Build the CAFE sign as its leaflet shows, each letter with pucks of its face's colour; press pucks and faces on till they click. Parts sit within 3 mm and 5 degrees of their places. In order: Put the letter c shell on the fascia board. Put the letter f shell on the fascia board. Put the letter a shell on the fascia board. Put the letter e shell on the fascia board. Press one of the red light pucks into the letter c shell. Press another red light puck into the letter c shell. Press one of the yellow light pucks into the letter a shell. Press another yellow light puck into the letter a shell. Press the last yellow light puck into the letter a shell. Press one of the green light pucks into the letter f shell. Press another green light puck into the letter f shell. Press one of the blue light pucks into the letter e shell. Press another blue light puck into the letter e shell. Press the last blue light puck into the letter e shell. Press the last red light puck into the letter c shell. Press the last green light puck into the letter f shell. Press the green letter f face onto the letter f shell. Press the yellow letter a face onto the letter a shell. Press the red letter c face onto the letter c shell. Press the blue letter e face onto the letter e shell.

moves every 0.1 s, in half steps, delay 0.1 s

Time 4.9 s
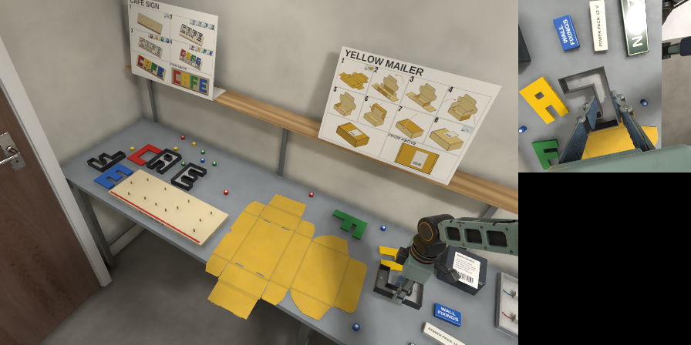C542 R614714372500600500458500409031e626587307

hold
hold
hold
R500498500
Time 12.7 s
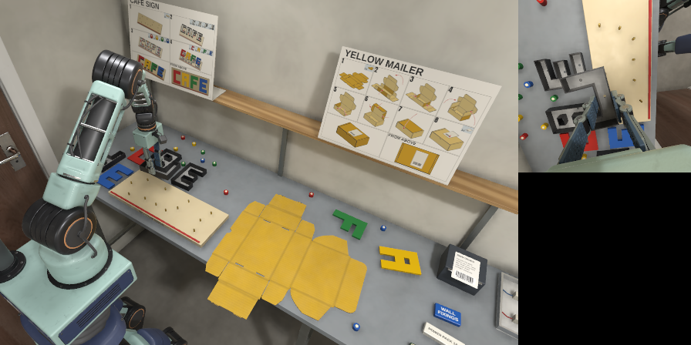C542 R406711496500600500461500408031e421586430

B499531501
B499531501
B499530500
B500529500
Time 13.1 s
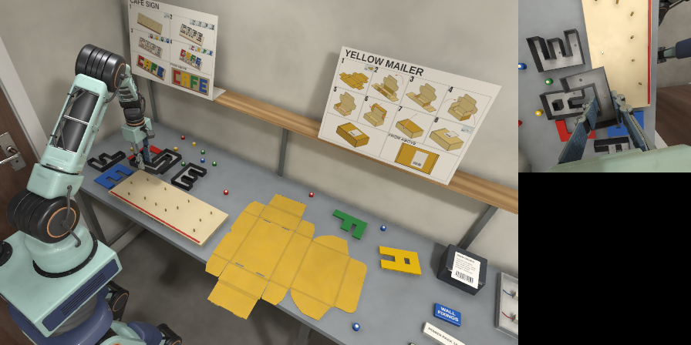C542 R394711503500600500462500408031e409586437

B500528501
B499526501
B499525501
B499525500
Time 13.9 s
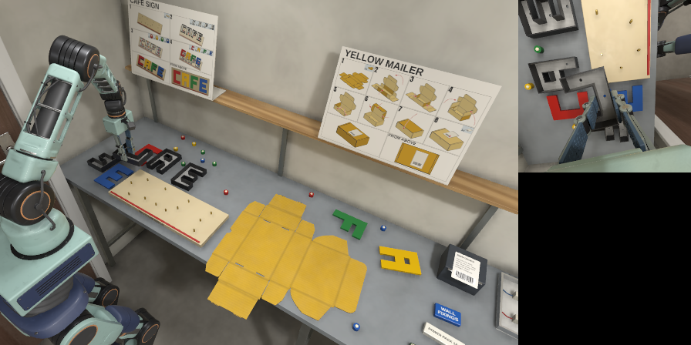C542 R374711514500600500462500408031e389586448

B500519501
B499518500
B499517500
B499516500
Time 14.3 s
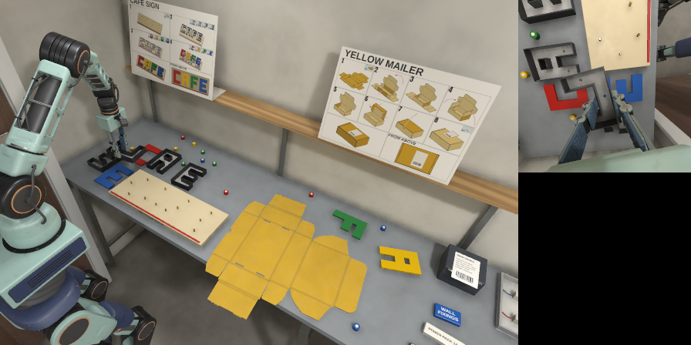C542 R367712518500600500462500407031e382586452

B500515500
B500514500
B500512501
B500511501
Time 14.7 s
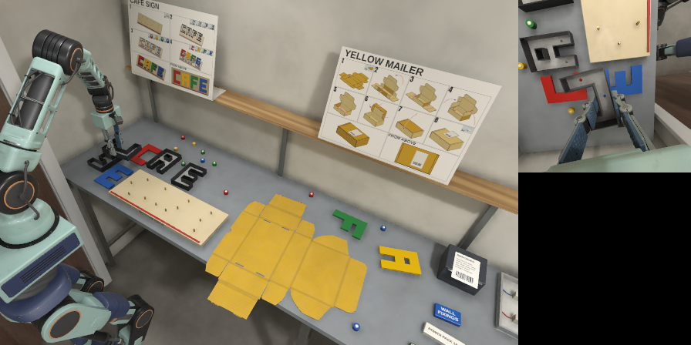C542 R361712522500600500462500407031e376586456

B500510500
B499509500
B499507500
B500506500
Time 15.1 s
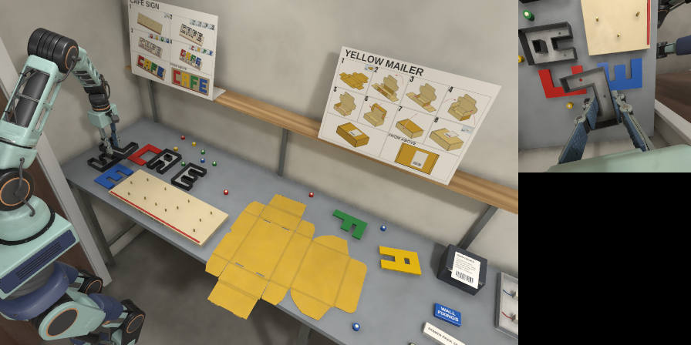C542 R357712524500600500462500407031e372586458

B500505500
B500504500
hold
hold
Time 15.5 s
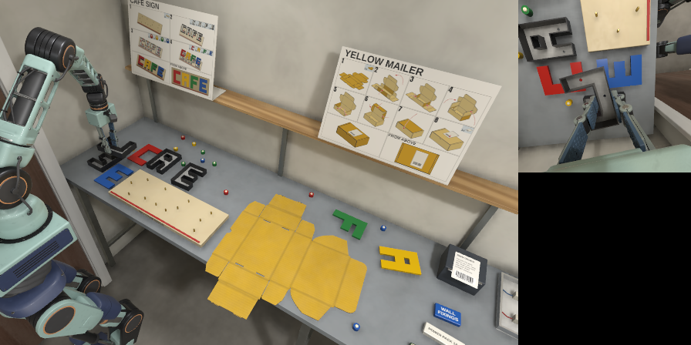C542 R355712525500600500462500407031e370586459

hold
R504486496500504500500
R508476488500512500500
R518484478500528500500
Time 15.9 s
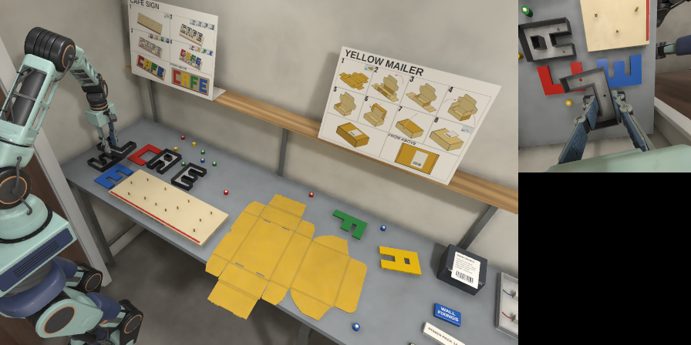C542 R355711525500600500461500408031e370585458

R528502467500544500500
R532514462500554500500
R533516461500562500500
R532514462499566497500
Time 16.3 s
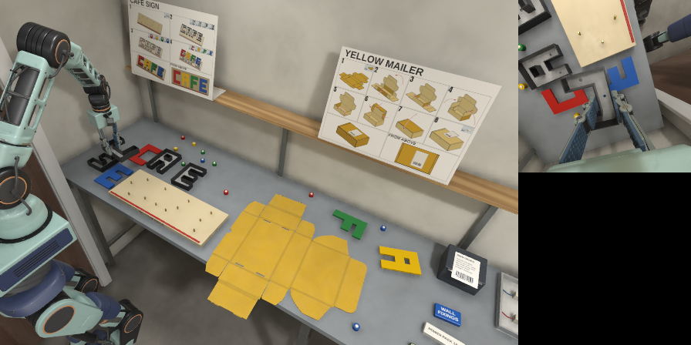C542 R361710518499600500435500424031e370581454

R530512466499566497500
R528514467500566500500
R529514465500568500500
R529514465498566499500
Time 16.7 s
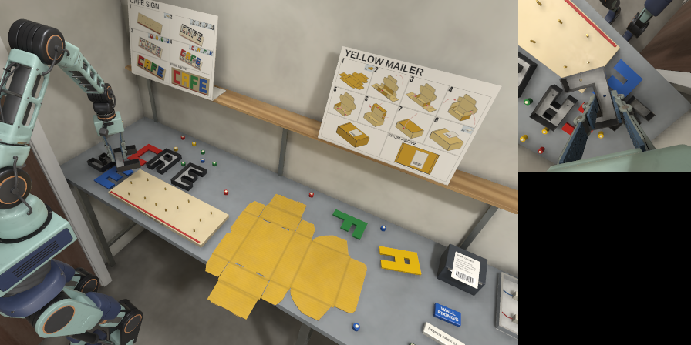C542 R368714510499600500404500470031e368578451

R529514465499566497500
R531516464501566498500
R532516462501566498500
R531516464498556499500
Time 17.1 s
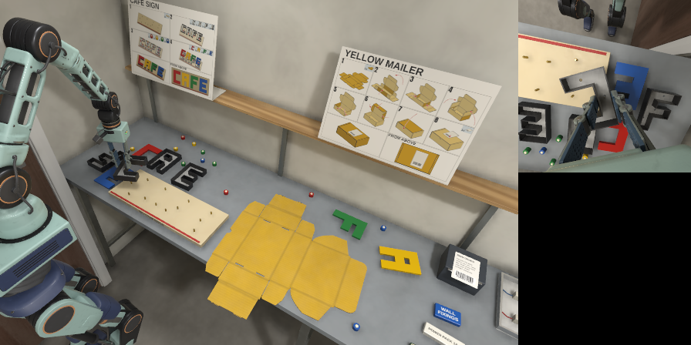C542 R374717503500600500401500514031e366577451

R529516465498548499500
R522518473500532500500
R513518482500518500500
R506512492498508499500
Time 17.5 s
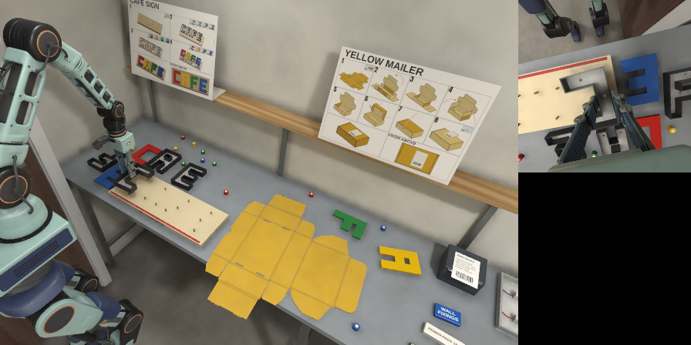C542 R380721496500600500412500548031e367577451

hold
hold
hold
R498502499
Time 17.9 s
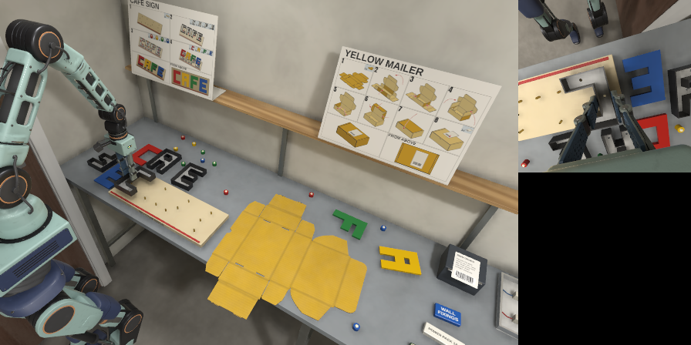C542 R381723495500600499414500551031e367578452

R499506497
R499508497
R500508500
R500508500
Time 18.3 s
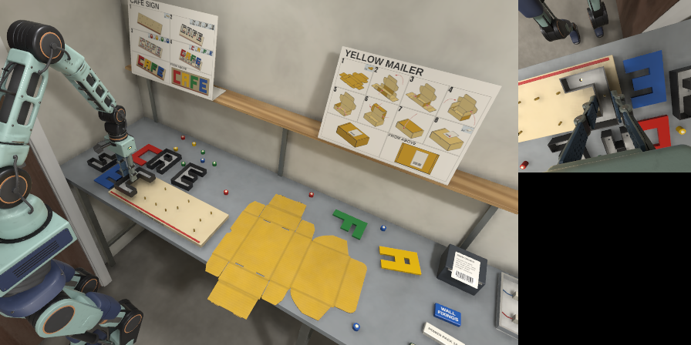C542 R380724495500600499414500551031e367578452

R500510500
R500510500
R500512500
R500510500
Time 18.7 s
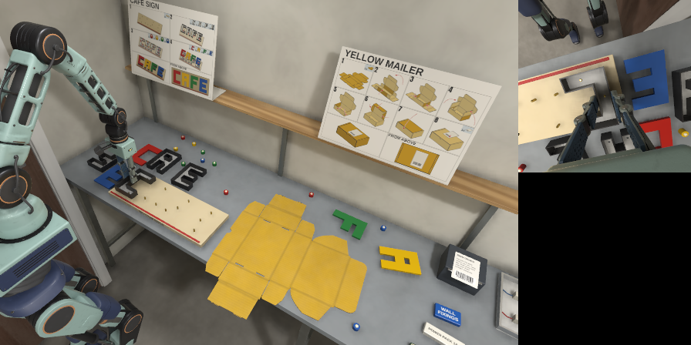C542 R380726495500600499414500551031e368580454

R500506500503500499500
R500502500
hold
hold
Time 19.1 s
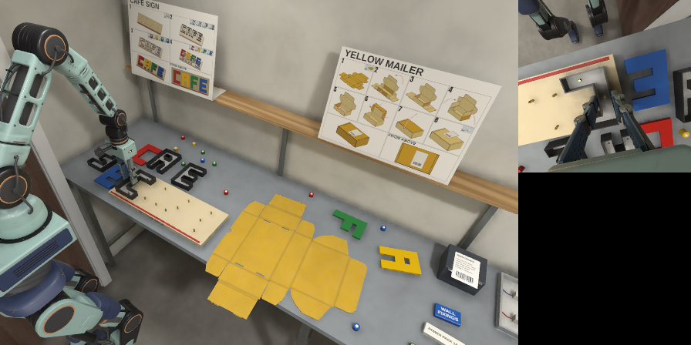C542 R380727495500600500414500551031e368580454

R500502500500500500510
R500502500500500500508
hold
hold
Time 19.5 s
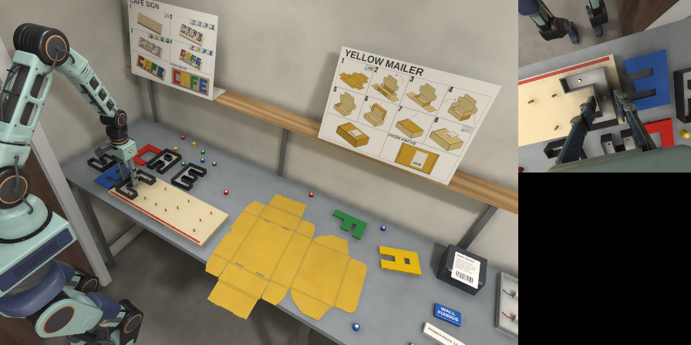C542 R380728495500600500414500551039e369581454

hold
hold
R500490500
R500482500
R500472500
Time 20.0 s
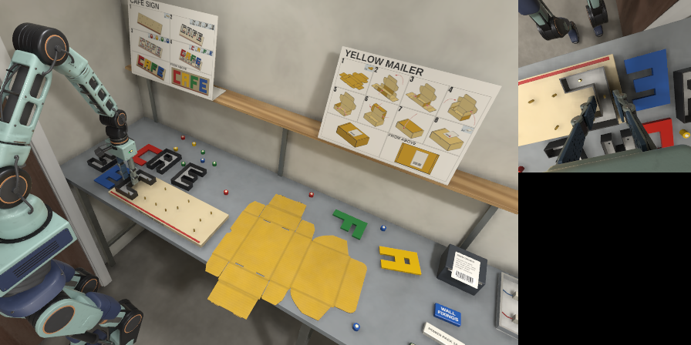C542 R380727495500600500414500551039e368580454

R496470503500498500540
R479476516500488500540
R460490531500472500540
R446500545500456500540
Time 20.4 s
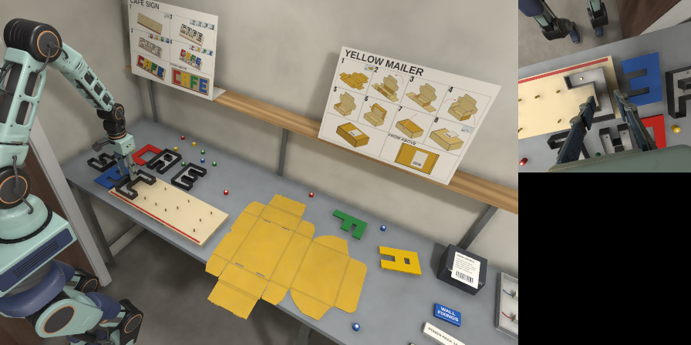C542 R378721496500600500412500548048e366577451

R440506548500442500534
R440506548500436500500
R444506546500436500500
R446506545500434500500
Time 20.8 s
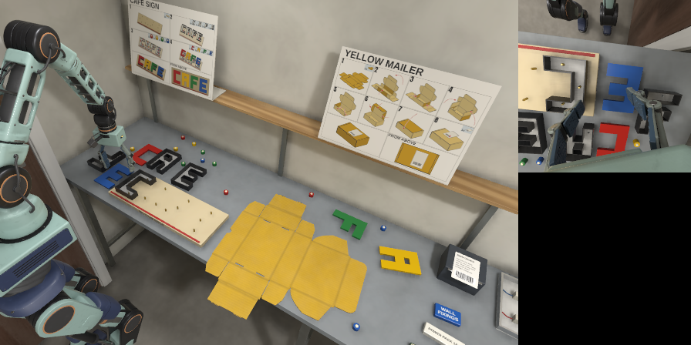C542 R366722506500600500400500509094e363580456

R447506543500434500500
R445504542499434502500
R445504544501434503500
R443506547502434501500
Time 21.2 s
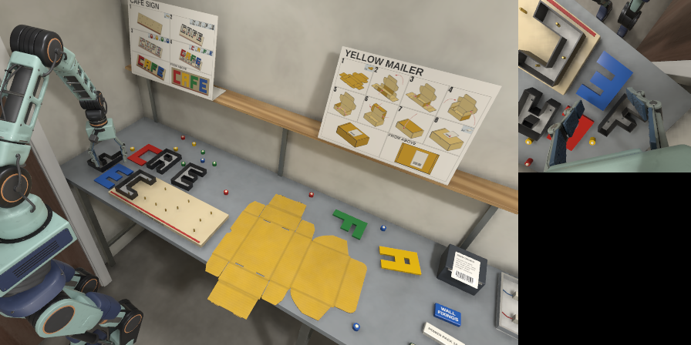C542 R354723515500600500408500460094e362585461

R441506546500438500500
R441506546500444500500
R447510543502454501500
R462514530502470501500
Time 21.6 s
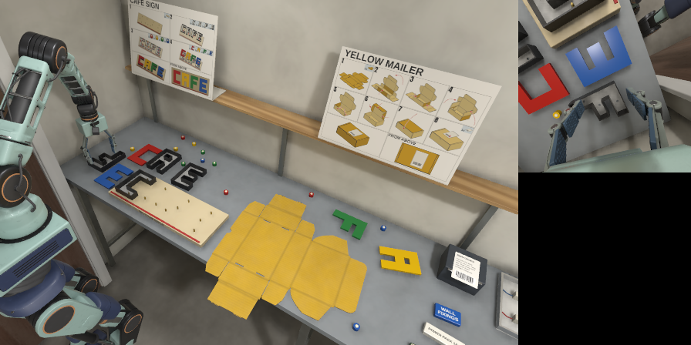C542 R341724526500600499437500422094e360592467

R478518518502484501500
R489512508
hold
hold
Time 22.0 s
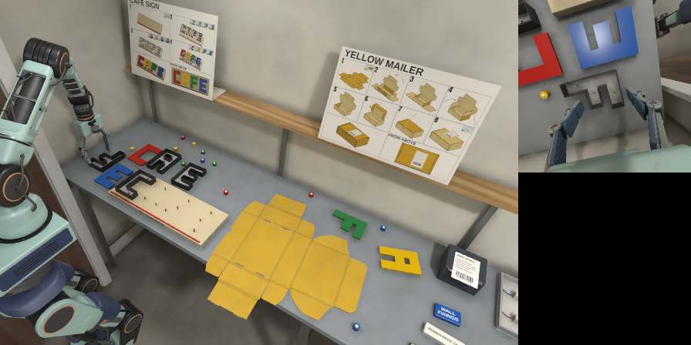C542 R336727530500600500449500414094e358597470

hold
R500510500
R500522500
R500528500
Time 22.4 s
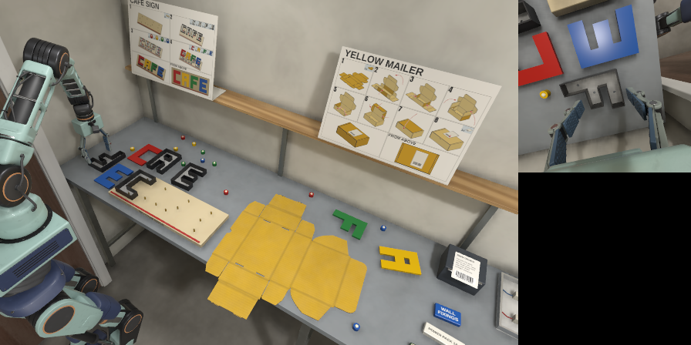C542 R336728530500600501449500414094e358597471

R500528500
R502520501
R502514501
R500508500
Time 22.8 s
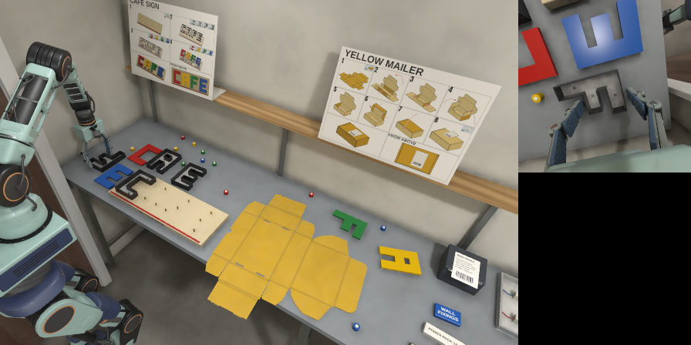C542 R336733530500600500449500414094e358600473

R500504500
R500502500
R500500500500500500475
hold
